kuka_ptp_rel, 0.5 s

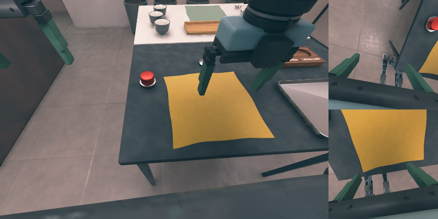R joints 149 43 -87 120 -63 98 -101, 398 -167 169, 0 0 -100, 0 -100 0, 110. L joints 155 44 -93 103 -63 103 -118, 464 214 218, 0 0 -100, 0 -100 0, 110. Torso joints 312. Base. Camera 215 -8 362, 58 -6 -81, -11 -99 0

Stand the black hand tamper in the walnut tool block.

R: PTP_REL {A1 0.07, A2 0.05, A3 0.05, A4 0.14, A5 0.06, A6 -0.01, A7 0.11}
L: PTP_REL {A1 0.07, A2 0.06, A3 0.04, A4 0.15, A5 0.06, A6 0.01, A7 0.11}
SET_base({forward 17.1, left -78.4, turn_left 6.52})
